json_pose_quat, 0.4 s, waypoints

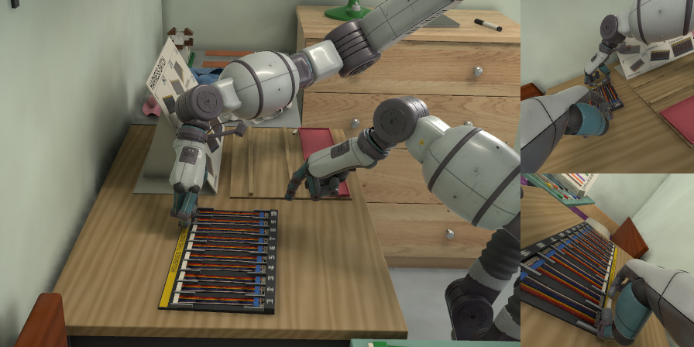R 732 9 5, 11 5 -99, 13 99 7, 14, tips 24 33 133, 26 80 135, 9 55 81. L 440 40 76, -2 -25 -97, -100 3 2, 0, tips 44 -96 117, 40 -136 150, 7 -50 81. Base. Camera 594 1237 697, -1 -91 -42, -100 0 3
{"right": {"position": [0.732, 0.009, 0.005], "rotation": [0.054, 0.066, 0.996, 0.029], "gripper": 0.014, "thumb": [0.024, 0.033, 0.133], "index": [0.026, 0.080, 0.135], "middle": [0.009, 0.055, 0.081]}, "left": {"position": [0.440, 0.040, 0.076], "rotation": [0.096, 0.693, -0.710, 0.083], "gripper": 0.000, "thumb": [0.044, -0.096, 0.117], "index": [0.040, -0.136, 0.150], "middle": [0.007, -0.050, 0.081]}, "base": [0.000, 0.000, 0.000]}

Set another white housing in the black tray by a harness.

{"right": {"position": [0.732, 0.010, 0.011], "gripper": 0.016, "thumb": [0.025, 0.032, 0.133], "index": [0.026, 0.081, 0.135], "middle": [0.009, 0.054, 0.082]}, "left": {"position": [0.449, 0.039, 0.072], "middle": [0.007, -0.050, 0.080]}}
